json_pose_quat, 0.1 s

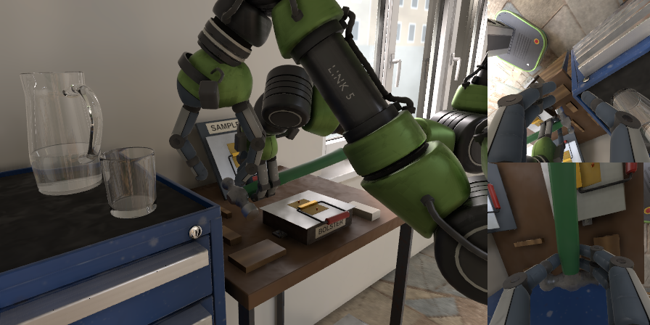R 538 39 117, 22 -24 -94, -85 43 -31, 21, tips 0 -18 144, 12 20 146, -12 19 147. L 464 255 224, 4 -11 -99, 90 43 -1, 38, tips 0 28 145, 12 -27 147, -12 -27 147. Base. Camera 206 616 360, 50 -82 -28, -85 -52 -2
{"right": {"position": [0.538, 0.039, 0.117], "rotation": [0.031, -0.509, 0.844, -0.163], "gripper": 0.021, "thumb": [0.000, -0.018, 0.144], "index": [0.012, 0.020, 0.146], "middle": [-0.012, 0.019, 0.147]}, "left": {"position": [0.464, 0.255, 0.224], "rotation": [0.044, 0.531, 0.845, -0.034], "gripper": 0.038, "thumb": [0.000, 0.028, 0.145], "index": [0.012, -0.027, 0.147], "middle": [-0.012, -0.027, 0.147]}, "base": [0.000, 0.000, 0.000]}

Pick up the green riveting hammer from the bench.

{"right": {"position": [0.523, 0.023, 0.132], "rotation": [0.132, -0.503, 0.824, -0.226], "gripper": 0.006, "thumb": [0.000, 0.011, 0.128], "index": [0.012, -0.005, 0.136], "middle": [-0.012, -0.005, 0.136]}, "left": {"position": [0.464, 0.254, 0.224], "thumb": [0.000, 0.028, 0.146]}}
